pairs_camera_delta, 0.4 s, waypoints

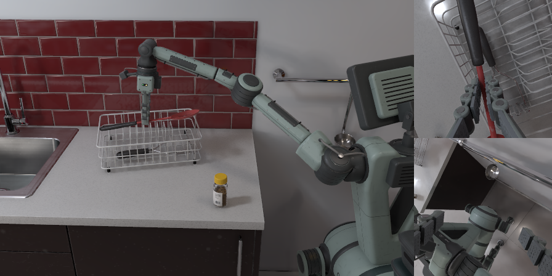R 803 -258 1399, -54 72 44, 81 31 49, 116. L -210 -67 1416, -9 89 44, 2 -44 90, 8. Camera 765, 0 -89 -45

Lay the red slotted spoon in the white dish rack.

R: position x=+0 y=+1 z=+0 rotation rx=+0.1 ry=+0.1 rz=-0.1 | L: position x=+20 y=-11 z=+26 rotation rx=+0.5 ry=+1.7 rz=-2.0 grip=-8
